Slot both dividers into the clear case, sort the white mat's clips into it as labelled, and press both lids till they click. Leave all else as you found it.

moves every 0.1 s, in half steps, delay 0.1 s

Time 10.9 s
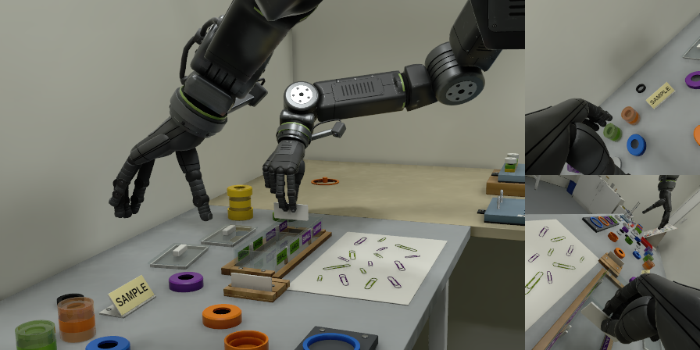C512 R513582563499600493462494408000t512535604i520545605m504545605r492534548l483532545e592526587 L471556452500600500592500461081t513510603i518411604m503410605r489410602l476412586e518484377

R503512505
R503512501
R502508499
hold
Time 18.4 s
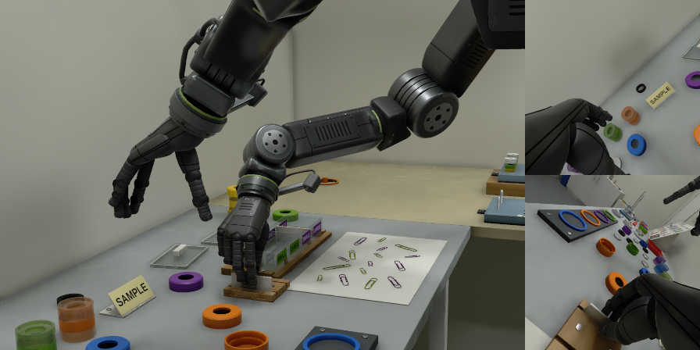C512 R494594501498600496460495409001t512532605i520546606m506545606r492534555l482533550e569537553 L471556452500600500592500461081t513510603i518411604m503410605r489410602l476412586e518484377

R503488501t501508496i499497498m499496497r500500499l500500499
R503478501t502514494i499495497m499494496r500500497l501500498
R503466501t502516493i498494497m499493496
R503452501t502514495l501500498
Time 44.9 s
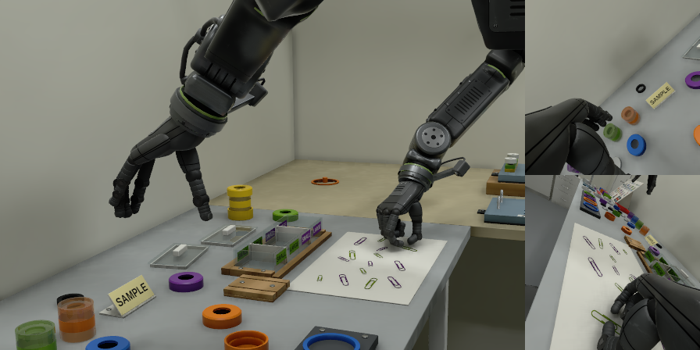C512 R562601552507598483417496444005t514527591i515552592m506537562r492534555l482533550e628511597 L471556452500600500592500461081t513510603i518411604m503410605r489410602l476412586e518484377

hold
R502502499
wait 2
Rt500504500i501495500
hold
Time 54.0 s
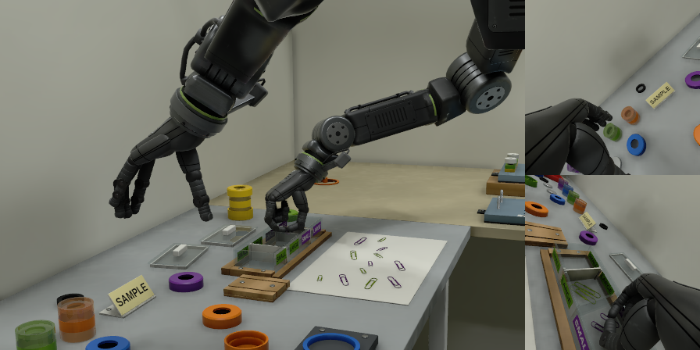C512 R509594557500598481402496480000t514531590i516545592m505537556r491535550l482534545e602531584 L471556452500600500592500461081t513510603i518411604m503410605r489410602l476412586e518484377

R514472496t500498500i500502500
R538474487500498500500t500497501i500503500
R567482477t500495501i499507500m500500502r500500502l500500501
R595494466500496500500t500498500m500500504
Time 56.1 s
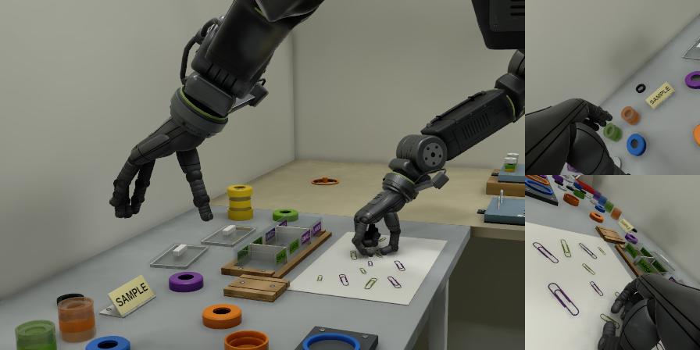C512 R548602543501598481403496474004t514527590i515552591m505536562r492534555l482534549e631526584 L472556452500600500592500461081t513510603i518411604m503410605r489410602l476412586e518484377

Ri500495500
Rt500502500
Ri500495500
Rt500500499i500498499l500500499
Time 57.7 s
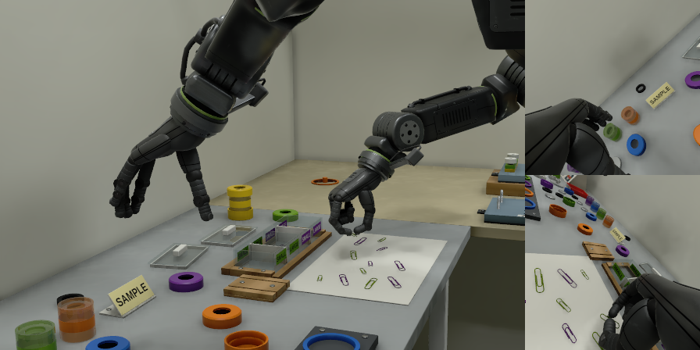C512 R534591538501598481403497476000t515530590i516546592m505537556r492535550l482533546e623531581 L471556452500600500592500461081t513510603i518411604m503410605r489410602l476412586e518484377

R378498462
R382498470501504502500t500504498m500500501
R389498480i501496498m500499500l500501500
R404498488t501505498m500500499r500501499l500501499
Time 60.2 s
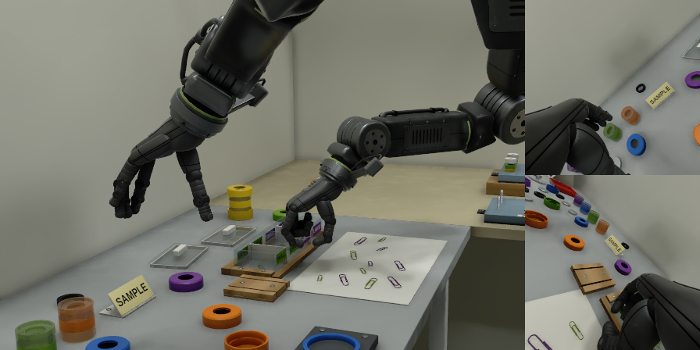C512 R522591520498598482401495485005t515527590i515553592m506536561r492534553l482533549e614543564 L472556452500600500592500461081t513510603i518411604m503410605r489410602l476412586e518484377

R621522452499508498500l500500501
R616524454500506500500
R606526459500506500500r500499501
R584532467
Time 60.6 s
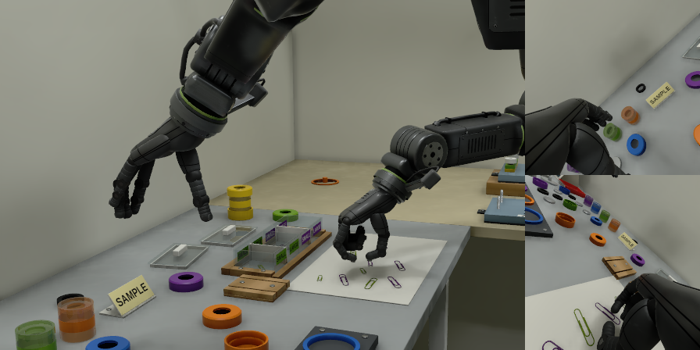C512 R541595513497598481401495489005t515527590i515553592m506536562r492534555l482533550e632542557 L471556452500600500592500461081t513510603i518411604m503410605r489410602l476412586e518484377

R559536479
R531532490500502500500
R514526496
R504516498
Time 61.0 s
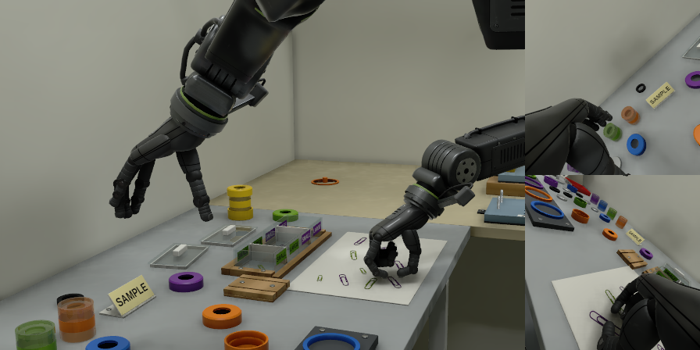C512 R548600510497598481401495491005t515527590i515553592m506536562r492534555l482533550e637540554 L471556452500600500592500461081t513510603i518411604m503410605r489410602l476412586e518484377

R503512501
R503506501
hold
Ri500499500
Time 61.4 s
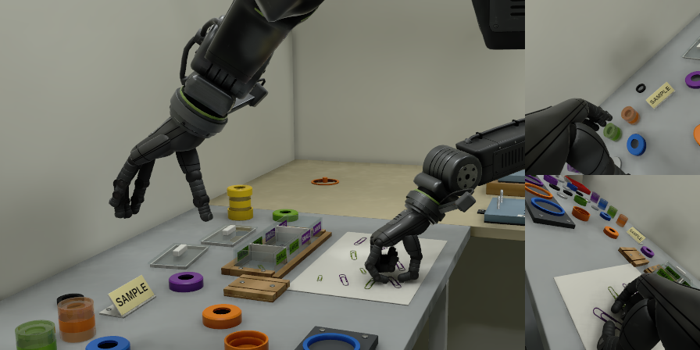C512 R549602510497598481401495491005t515527590i515553592m506536562r492534555l482533550e638540553 L472556452500600500592500461081t513510603i518411604m503410605r489410602l476412586e518484377

Rt500499501
hold
Ri500499500
Rt500503501i501495500
hold
Ri501495500
Rt499503501i500495500
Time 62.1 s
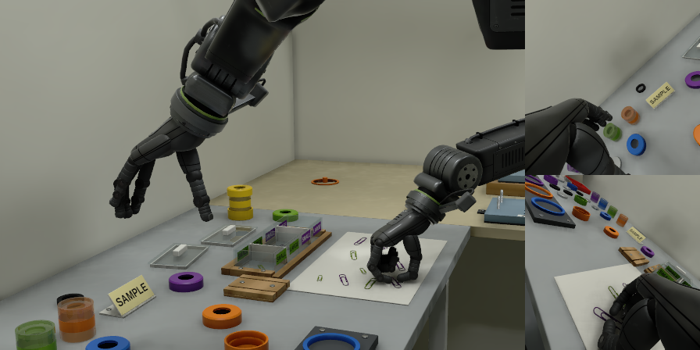C512 R549602510497598481401496491001t515529590i516548592m506536562r492534555l482533550e638540553 L472556452500600500592500461081t513510603i518411604m503410605r489410602l476412586e518484377

Rt500499500i500499499
Rt500501499i500497498m500500499r500500499l500500499
R501500502t500502498i501497497m500500497r500500497l501500498
R501494502t500503499i501496498
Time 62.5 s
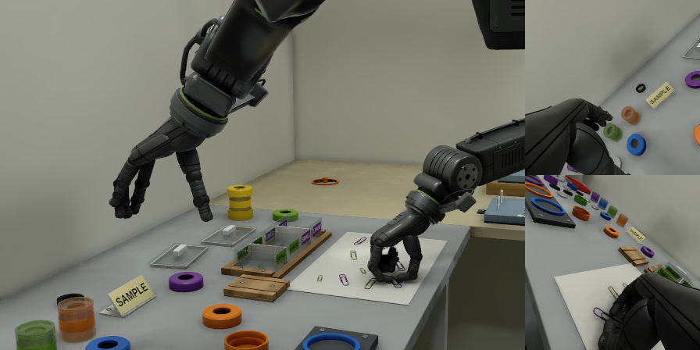C512 R549602510497598481401496491000t515529589i515547591m506536561r492534554l482533549e638540553 L471556452500600500592500461081t513510603i518411604m503410605r489410602l476412586e518484377

R501480502t500504499m500500497l501500498
R501464502t500502499i500497499m500500497r500500498l500500498
R494450516500498500500t500502499i500498499
R483444543500496500500m500501499r500501498l500501499
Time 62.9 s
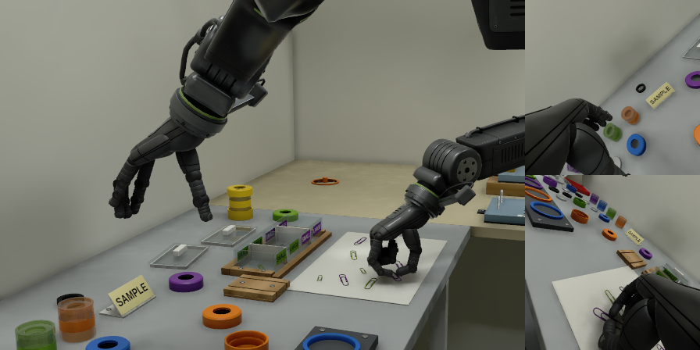C512 R549598510497598481401496491000t515529590i515547592m506536557r492534552l482533547e638540554 L471556452500600500592500461081t513510603i518411604m503410605r489410602l476412586e518484377

R467450575500494500500l500501499
R453466602500494500500
R445482617498494501500
R440492626500494500500
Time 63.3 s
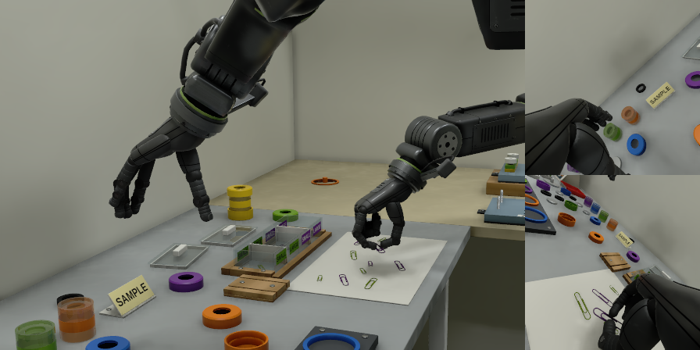C512 R542591525498598481401496487001t515529590i515547592m506537557r492534550l482534546e632536569 L471556452500600500592500461081t513510603i518411604m503410605r489410602l476412586e518484377

R441496628500494500500
R441498628500494500500
R440500626500494500500
R437500625500494500500
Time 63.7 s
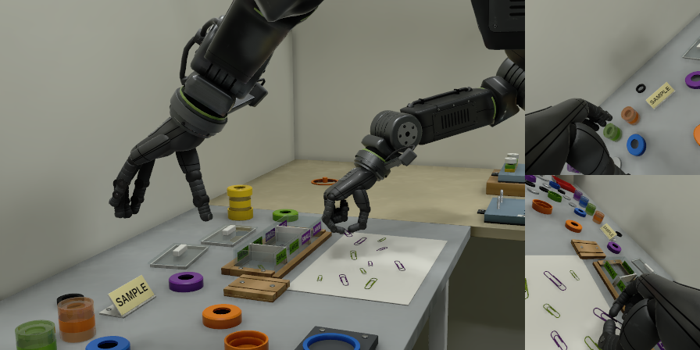C512 R531591546499598481401496483001t515529590i515547592m506537557r492534550l482534546e622529584 L471556452500600500592500461081t513510603i518411604m503410605r489410602l476412586e518484377

R437498618t500503499i500497499
R434498609501496502500t500504499m500500499
R439498591i501496498r499501499l500500499
R447498569501498502500t500504499i501495498m500500498
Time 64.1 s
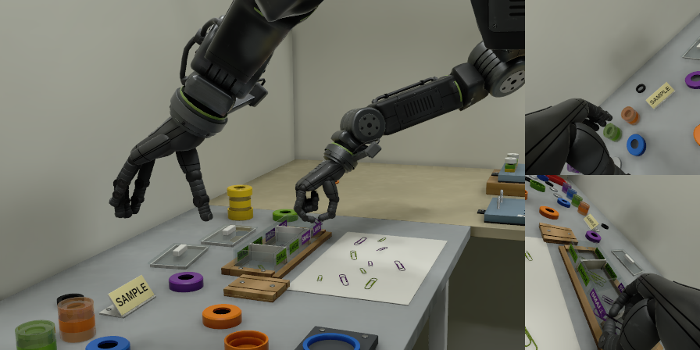C512 R521591563500598481402496481000t515529590i515547592m506537556r492534550l482534546e614524591 L471556452500600500592500461081t513510603i518411604m503410605r489410602l476412586e518484377

R464502546500498500500r500501498
R482510522l500500499
R495518509t501505498
R500520500t500504498i500497498
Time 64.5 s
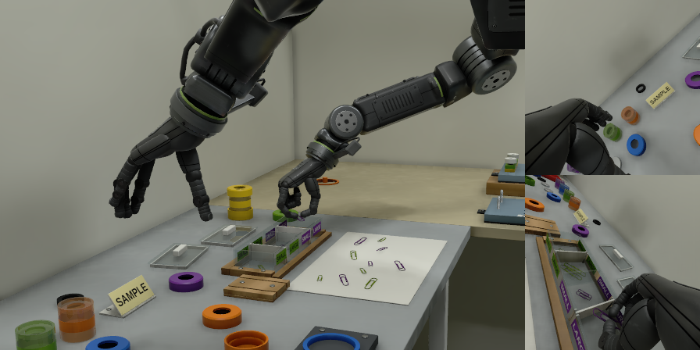C512 R515592570500598481402496480000t515529590i516547592m506537555r492535548l482534544e606523592 L471556452500600500592500461081t513510603i518411604m503410605r489410602l476412586e518484377

R502516499t500503498m500500501r500500501l500500501
R502510499
Rt500503499m500500502r500499502
Rl501500501
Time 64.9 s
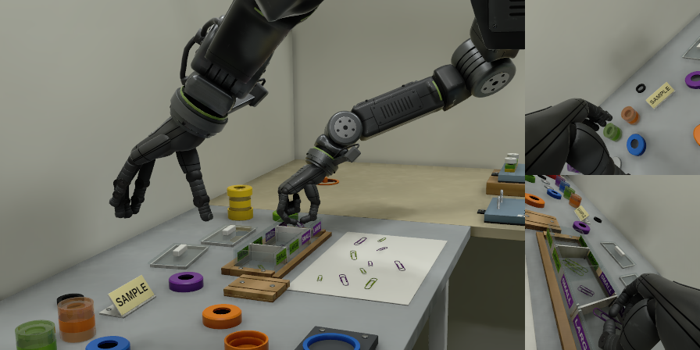C512 R515595570500598481402496480000t515529590i515547592m506537556r492535549l482534545e606524591 L471556452500600500592500461081t513510603i518411604m503410605r489410602l476412586e518484377

hold
hold
Rt500501499i500498499
R502494499t500500499i500500501l499500500
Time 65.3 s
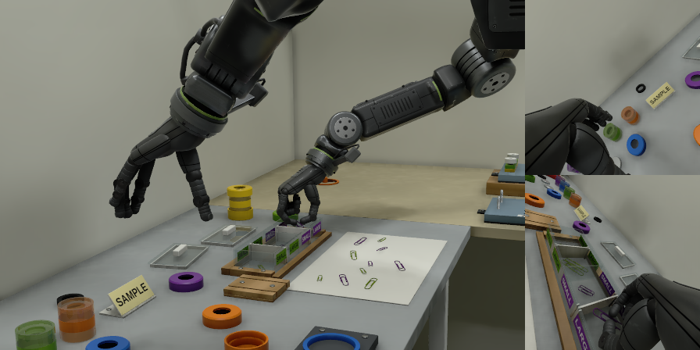C512 R515595570500598481402496480000t515529590i515547592m506537557r492534550l482534546e606524591 L471556452500600500592500461081t513510603i518411604m503410605r489410602l476412586e518484377

R503482496t500499500i500501500
R508470489t500498500i500502500
R520472466500504500500t500496500i499504499
R534482437500506500500t500498500i499505499m500499503r500500502l501500501
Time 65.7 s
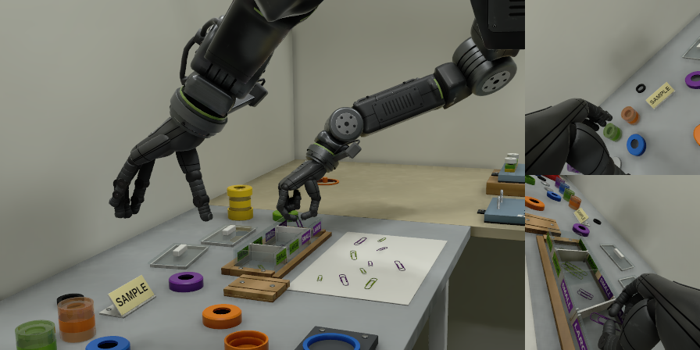C512 R516592569500598481402496480002t515528590i515548592m506537557r492534550l481534546e607523592 L471556452500600500592500461081t513510603i518411604m503410605r489410602l476412586e518484377

R548492409498508501500m500499504r500499503
R554496395498510501500i500502500m500500504
R558502389498510501500r500499502l500500501
R559506386500512500500m499500502r500500502l500500501
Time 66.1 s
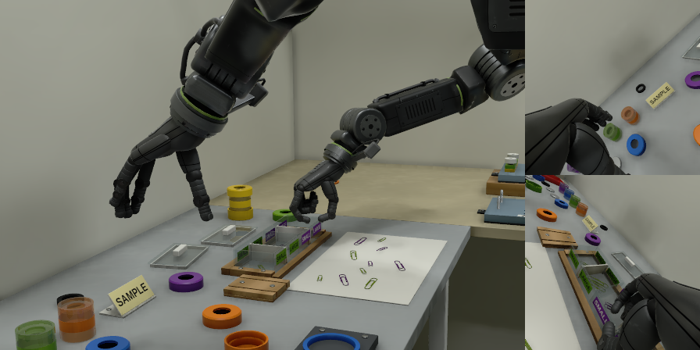C512 R523590555499598481401496485006t515526590i515552592m506536561r492534553l482534547e614526589 L472556452500600500592500461081t513510603i518411604m503410605r489410602l476412586e518484377

R559514386500512500500l500500501
R558520389500512500500l500499503
R553526397500510500500
R549532406500508500500
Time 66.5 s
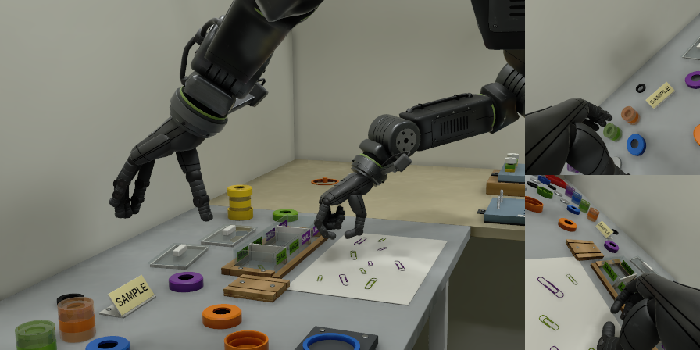C512 R533593536497598481400496492006t514526590i515553592m505536562r492534555l482533549e623534577 L471556452500600500592500461081t513510603i518411604m503410605r489410602l476412586e518484377

R537536429500506500500
R526538452
R515532475
R508524489
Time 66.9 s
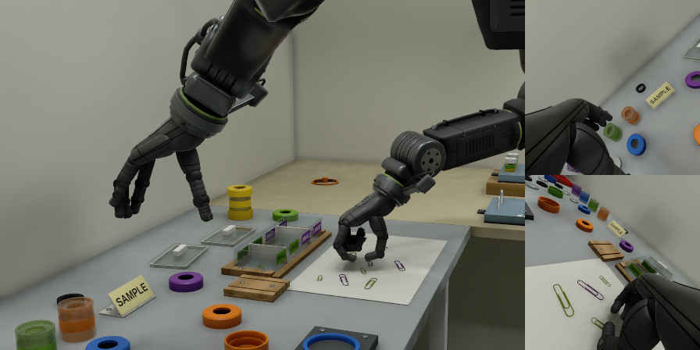C512 R538599524497598481400496495006t515526590i515553592m505536562r492534555l482533550e629539565 L471556452500600500592500461081t513510603i518411604m503410605r489410602l476412586e518484377

R504518498
R503512501
hold
hold
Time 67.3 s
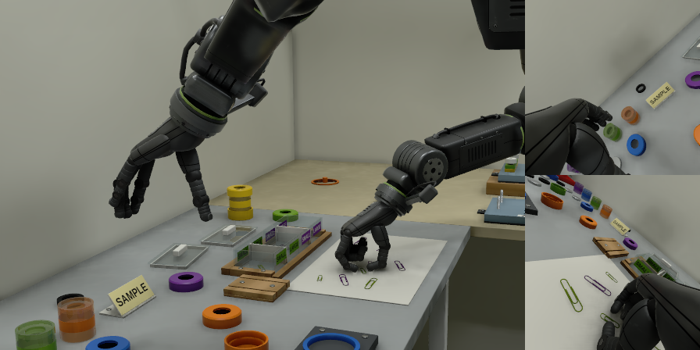C512 R539602524497598481400496495005t515526590i515553592m505536562r492534555l482533550e629540563 L471556452500600500592500461081t513510603i518411604m503410605r489410602l476412586e518484377

Rt500500501
hold
Rt500500501
hold
Rt500504501i500495500
hold
Ri501495500
Rt500503500i501494499
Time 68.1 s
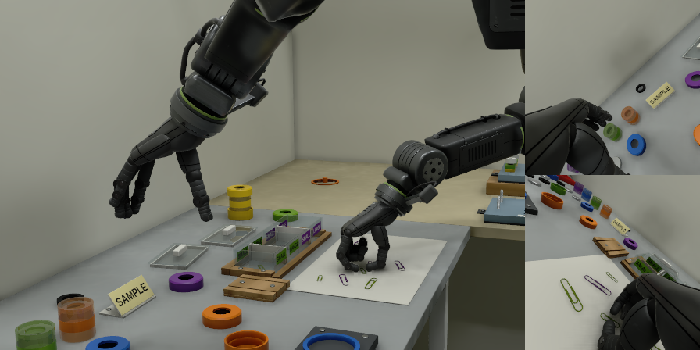C512 R539602524497598481400496495001t515529590i515550592m505536562r492534555l482533550e629540563 L471556452500600500592500461081t513510603i518411604m503410605r489410602l476412586e518484377

hold
Rt499503500i500495499
Rt500500499i500498498
Rt500503498i501495497m500500498r500500498l501500498
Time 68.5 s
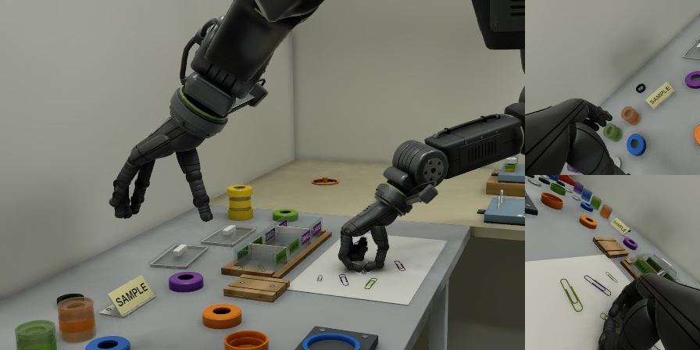C512 R539602524497598481400496495000t515531591i516546592m505536562r492534555l482533550e629540563 L471556452500600500592500461081t513510603i518411604m503410605r489410602l476412586e518484377

R502498499m500500497
R502492499r500500497
R502480499m500500497l500500498
R503466501t500502499i500497499r500500498l500500498
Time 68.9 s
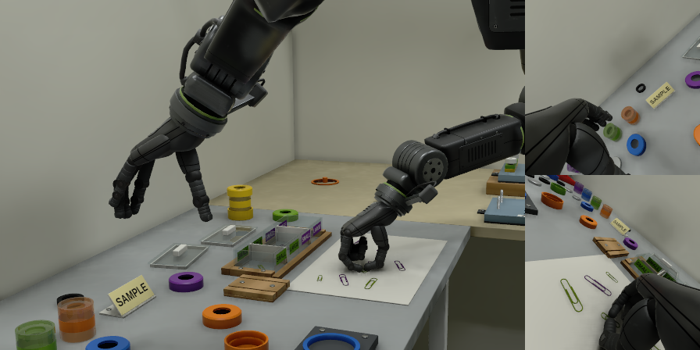C512 R539602523497598481400496495000t515530590i516545592m505536560r492534553l483533548e629540563 L471556452500600500592500461081t513510603i518411604m503410605r489410602l476412586e518484377

R488452503500496500500m500500498l500500498
R463446506500494500500m500501498r499501499l500501499
R431450513500490500500m500501499
R402464518500488500500e400506532
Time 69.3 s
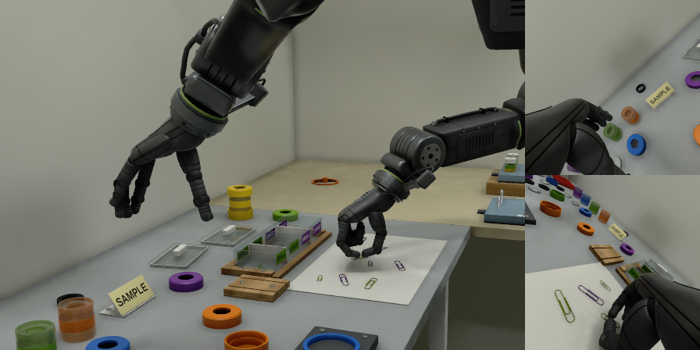C512 R535594524497598481400496493000t515530590i516545592m505537557r492534551l482533546e625540567 L472556452500600500592500461081t513510603i518411604m503410605r489410602l476412586e518484377

R383480520500486500500
R375490521500486500500
R377494521501488502500
R386496521501490502500
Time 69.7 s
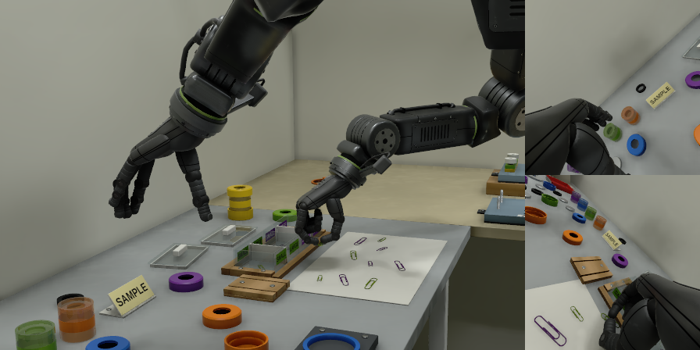C512 R519591527499598481401496486000t515530590i516545592m505537557r491534551l482534546e610541570 L471556452500600500592500461081t513510603i518411604m503410605r489410602l476412586e518484377

R404498517499492503500t501503499i501497498
R425498514498494501500t500504499i501496498m500500499r500501499l500500499
R449502509t500505498i501495497
R474510506501498502500m500500498r500501498l500500498
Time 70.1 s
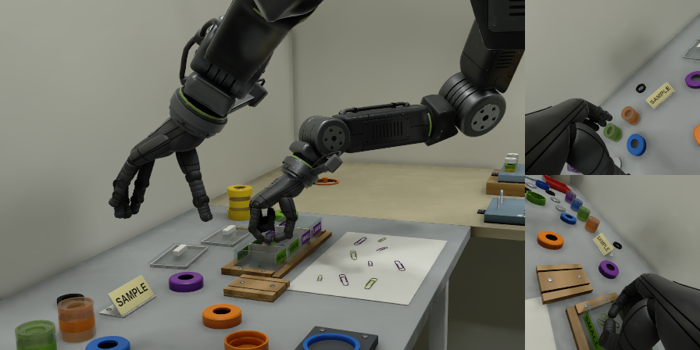C512 R501591530500598481402496481000t515530590i516545592m505537556r491535551l482534546e593539570 L471556452500600500592500461081t513510603i518411604m503410605r489410602l476412586e518484377

R492516502t500504498i500496497
R501520502t500502499i500497498m501500500l501500500
R503516501m500500501r500500501
R503510501500500500500m500500502
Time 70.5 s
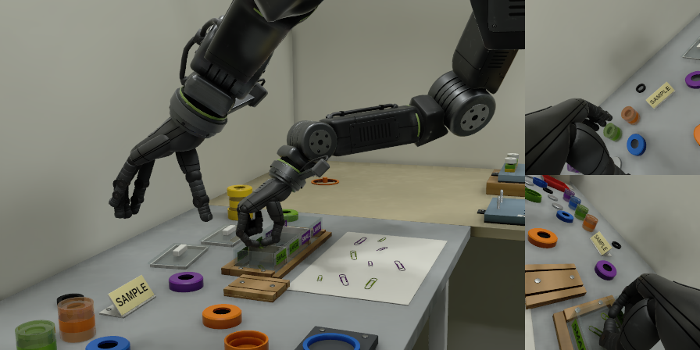C512 R497593530500598481402496480000t515530590i516545592m505537555r491535549l482534544e590539569 L471556452500600500592500461081t513510603i518411604m503410605r489410602l476412586e518484377

Rl500500501
hold
hold
R503498501t500501499i500498499
R504494500t500501500i500499500
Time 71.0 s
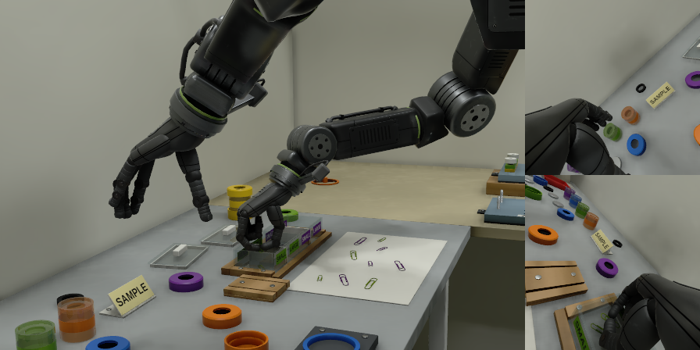C512 R497594530500598481402496479000t515530590i516545592m505537556r491535550l482534546e590539568 L471556452500600500592500461081t513510603i518411604m503410605r489410602l476412586e518484377

R508482498500502500500t500499500i500501500
R519470493500504500500t500498500i500502500
R547472478500508500500t500497500i500503500
R580484462500514500500t500495500i499507500m500500502r500500502l500500501
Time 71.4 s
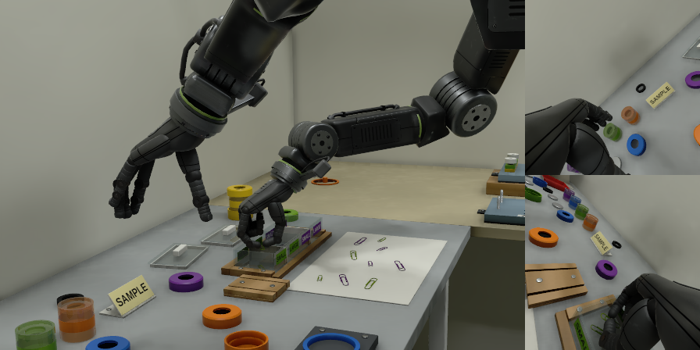C512 R498592530500598481402496480000t515530590i516546592m505537557r491535550l482534546e591539569 L471556452500600500592500461081t513510603i518411604m503410605r489410602l476412586e518484377

R607500450500518500500t500498500m500499503r500498503l501499502
R620510441500522500500m500499504r500499504l501499503
R618524442500522500500m500500502r500499503
R609536446499520498500m500500502
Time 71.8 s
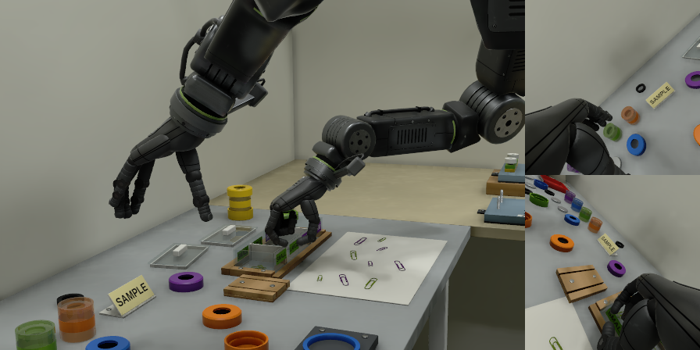C512 R513591522498598482401496490005t514526590i515552592m505536559r492534553l482533548e606543565 L471556452500600500592500461081t513510603i518411604m503410605r489410602l476412586e518484377

R582546459500514500500m500500502r500500501l500500501
R558548473500510500500m500500502r500500501l500500501
R531540485l500500501
R515528495
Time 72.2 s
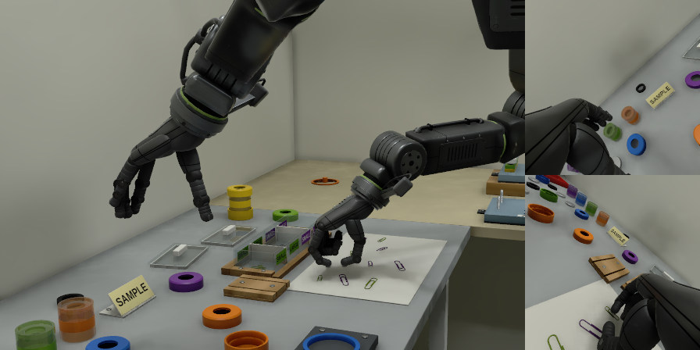C512 R528597515496598482400496499005t514527590i515553592m505536562r492534555l482533549e620545556 L472556452500600500592500461081t513510603i518411604m503410605r489410602l476412586e518484377

R504518500
R503512501
hold
hold
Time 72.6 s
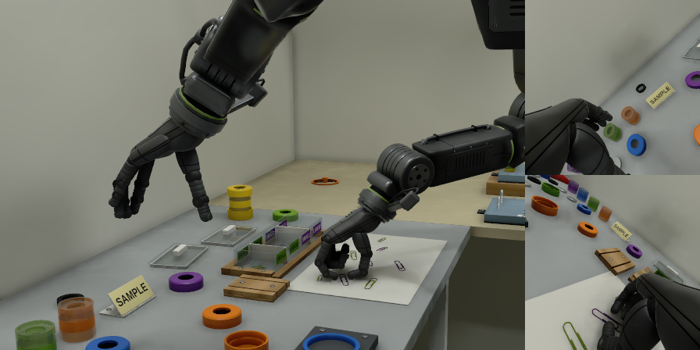C512 R530602514496598482400496500005t514527590i515553592m505536562r492534555l482533550e622545554 L471556452500600500592500461081t513510603i518411604m503410605r489410602l476412586e518484377

hold
Ri500499499
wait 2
Rt500504500i500495500
hold
Ri501495500
Rt500502501i501495500
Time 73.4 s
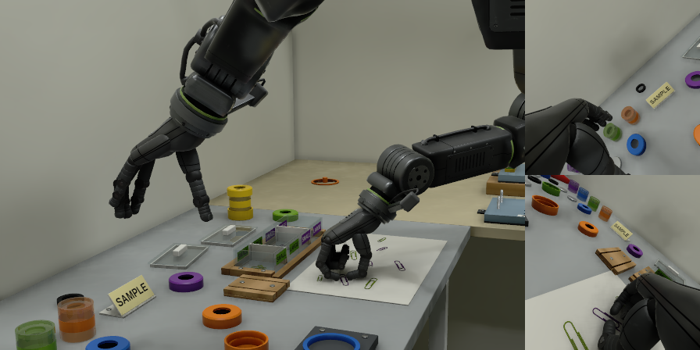C512 R530602514496598482400496500001t515529590i515549592m505536562r492534555l482533550e622545554 L471556452500600500592500461081t513510603i518411604m503410605r489410602l476412586e518484377

Rt500499500i500498499
R503502501t501502498i501496497m500500498r500500498l500500498
R503500501m500500497
R503492501t501504499i501495498r500500497l501500498
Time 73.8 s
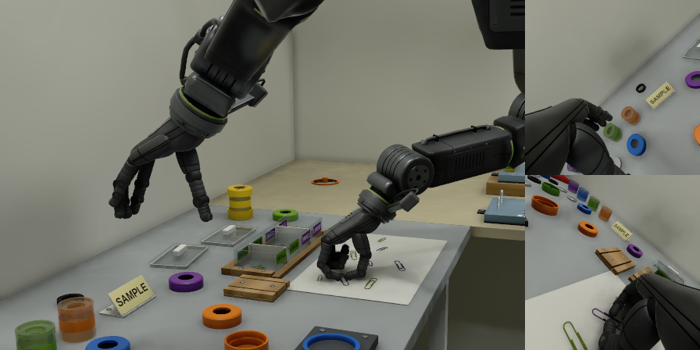C512 R530602514496598482400496500000t515529590i515548592m505536562r492534555l482533549e622545554 L471556452500600500592500461081t513510603i518411604m503410605r489410602l476412586e518484377

R503478501m500500497l501501498
R501460502500498500500t500504499i500497499m500500497r500500498
R499448521500496500500t500503498i500498499r500500498l500500498
R495442551500492500500r500501498l500500499
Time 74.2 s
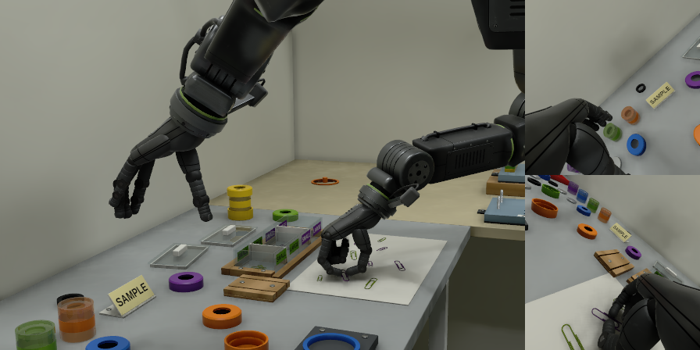C512 R530599514496598482400496500000t515529591i516547592m505536558r492534552l482534547e622545555 L471556452500600500592500461081t513510603i518411604m503410605r489410602l476412586e518484377

R493452588500490500500e486464597
R488468616498488501500t500503499e482448617
R486484635498486501500e481438619
R485494642498486501500e480430611
